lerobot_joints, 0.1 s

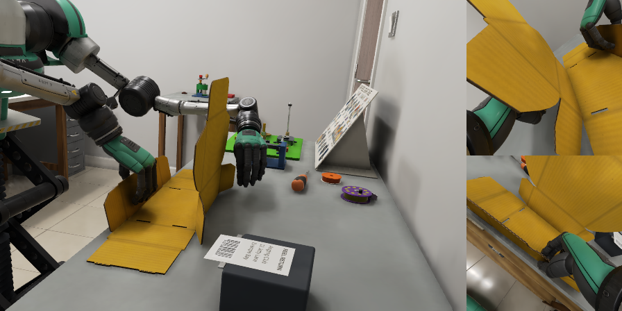R joints 95 42 -110 120 41 -58 86, 449 -38 34, -9 10 -99, 97 22 -6, 0, tips 16 41 124, 21 55 124, 4 54 124, -12 52 121, -28 55 109. L joints 59 14 -19 47 80 -76 -78, 648 101 52, 10 -37 -92, -22 90 -38, 0, tips 9 -47 119, 17 -48 124, 4 -53 126, -12 -51 121, -27 -53 110. Torso joints 212. Base. Camera 818 -753 344, -21 94 -26, 97 24 8
{"right_j1.pos": 94.9, "right_j2.pos": 42.4, "right_j3.pos": -109.7, "right_j4.pos": 120.3, "right_j5.pos": 40.8, "right_j6.pos": -57.8, "right_j7.pos": 85.5, "right_grip.pos": 0, "right_thumb_x.pos": 16.4, "right_thumb_y.pos": 40.7, "right_thumb_z.pos": 123.7, "right_index_x.pos": 20.9, "right_index_y.pos": 54.9, "right_index_z.pos": 123.8, "right_middle_x.pos": 4.3, "right_middle_y.pos": 54.0, "right_middle_z.pos": 123.8, "right_ring_x.pos": -12.4, "right_ring_y.pos": 52.2, "right_ring_z.pos": 120.7, "right_little_x.pos": -27.7, "right_little_y.pos": 55.3, "right_little_z.pos": 109.5, "left_j1.pos": 58.5, "left_j2.pos": 13.6, "left_j3.pos": -18.7, "left_j4.pos": 47.2, "left_j5.pos": 80.3, "left_j6.pos": -76.2, "left_j7.pos": -78.0, "left_grip.pos": 0, "left_thumb_x.pos": 9.1, "left_thumb_y.pos": -47.3, "left_thumb_z.pos": 119.0, "left_index_x.pos": 17.2, "left_index_y.pos": -47.9, "left_index_z.pos": 123.7, "left_middle_x.pos": 3.7, "left_middle_y.pos": -52.6, "left_middle_z.pos": 125.8, "left_ring_x.pos": -12.2, "left_ring_y.pos": -51.2, "left_ring_z.pos": 121.3, "left_little_x.pos": -27.1, "left_little_y.pos": -52.6, "left_little_z.pos": 109.6, "t1.pos": 211.8, "forward.pos": 0.0, "left.pos": 0.0, "turn_left.pos": 0.0}

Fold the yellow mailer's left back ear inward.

{"right_j1.pos": 93.0, "right_j2.pos": 41.5, "right_j3.pos": -110.4, "right_j4.pos": 117.9, "right_j5.pos": 39.1, "right_j6.pos": -56.1, "right_j7.pos": 85.2, "right_grip.pos": 0, "right_thumb_x.pos": 16.4, "right_thumb_y.pos": 53.2, "right_thumb_z.pos": 119.4, "right_index_x.pos": 20.7, "right_index_y.pos": 51.9, "right_index_z.pos": 122.9, "right_middle_x.pos": 4.4, "right_middle_y.pos": 53.0, "right_middle_z.pos": 123.6, "right_ring_x.pos": -12.5, "right_ring_y.pos": 52.1, "right_ring_z.pos": 121.1, "right_little_x.pos": -27.6, "right_little_y.pos": 55.4, "right_little_z.pos": 109.5, "left_j1.pos": 58.9, "left_j2.pos": 13.5, "left_j3.pos": -18.7, "left_j4.pos": 46.5, "left_j5.pos": 80.3, "left_j6.pos": -76.2, "left_j7.pos": -78.3, "left_grip.pos": 0, "left_thumb_x.pos": 11.8, "left_thumb_y.pos": -49.8, "left_thumb_z.pos": 117.0, "left_index_x.pos": 22.5, "left_index_y.pos": -45.7, "left_index_z.pos": 123.9, "left_middle_x.pos": 3.7, "left_middle_y.pos": -48.5, "left_middle_z.pos": 123.8, "left_ring_x.pos": -12.2, "left_ring_y.pos": -51.8, "left_ring_z.pos": 121.3, "left_little_x.pos": -27.0, "left_little_y.pos": -53.2, "left_little_z.pos": 109.6, "t1.pos": 211.5, "forward.pos": 0.0, "left.pos": 0.1, "turn_left.pos": 0.0}
